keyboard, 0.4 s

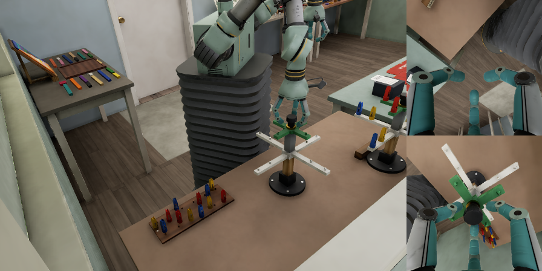R 245 530 857, 0 100 0, -47 0 -88, 52, tips 0 -34 146, 30 17 147, -29 17 147. L 436 416 1309, 0 100 0, -94 0 -34, 38, tips 0 27 132, 23 -13 132, -23 -13 132. Base. Camera 829, -6 55 83, 99 10 0

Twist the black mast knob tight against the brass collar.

R> d2 w1 e20 x16 thumb 0 4 0 index -3 -3 0 middle 5 -3 0 L> x1
